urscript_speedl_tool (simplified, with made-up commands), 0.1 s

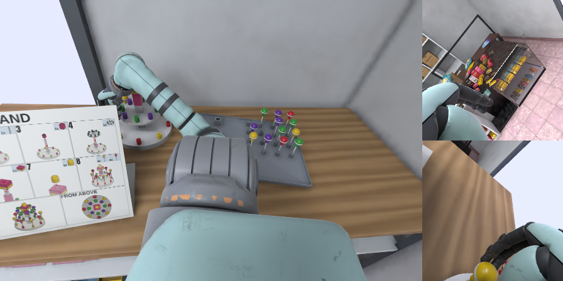R -280 436 542, 0 100 3, -95 -1 32, 21, tips 13 22 104, 20 54 105, 6 56 105. L -405 108 -339, -1 100 0, 100 1 -9, 81, tips 13 10 103, 18 -89 104, 3 -90 105. Base. Head -85 44. Camera 564, 6 69 72, 100 -9 0

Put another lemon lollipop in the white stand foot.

right: speedl(in_tool([-0.002, 0.000, 0.027, 0.00, 0.00, 0.00]), a=5)
right: rq_move(237)
right: set_thumb([0.000, 0.000, 0.000])
right: set_index([0.000, 0.000, 0.000])
right: set_middle([0.000, 0.000, 0.000])
left: speedl(in_tool([0.000, 0.000, 0.000, 0.00, 0.00, 0.00]), a=5)
left: rq_move(0)
left: set_thumb([0.000, 0.000, 0.000])
left: set_index([0.000, 0.000, 0.000])
left: set_middle([0.000, 0.000, 0.000])
set_base([0.000, 0.000, 0.00])
set_head([0.00, 0.00])
